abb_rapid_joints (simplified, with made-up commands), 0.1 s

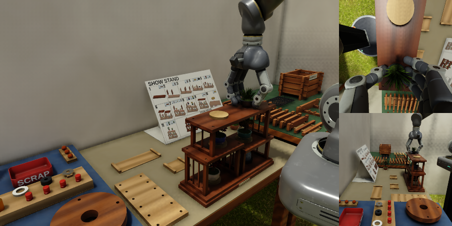R joints 35 -8 8 131 -17 67 -33, 361 -151 271, 0 0 -100, 98 -22 0, 44, tips 0 -33 176, 30 29 178, 0 34 179, -30 29 178. Torso joints 715. Base. Camera 61 625 524, 60 -72 -35, -78 -63 -3
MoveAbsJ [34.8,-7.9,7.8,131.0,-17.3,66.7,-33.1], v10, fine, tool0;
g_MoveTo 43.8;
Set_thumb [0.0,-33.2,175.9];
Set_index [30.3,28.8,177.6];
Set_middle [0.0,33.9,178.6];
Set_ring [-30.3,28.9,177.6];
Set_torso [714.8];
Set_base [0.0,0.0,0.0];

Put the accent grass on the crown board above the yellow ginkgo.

g_MoveTo 28.8;
Set_thumb [0.0,-32.1,175.9];
Set_index [30.3,28.2,177.6];
Set_middle [0.0,32.8,178.3];
Set_ring [-30.3,28.5,177.5];
Set_base [-0.1,0.0,0.0];
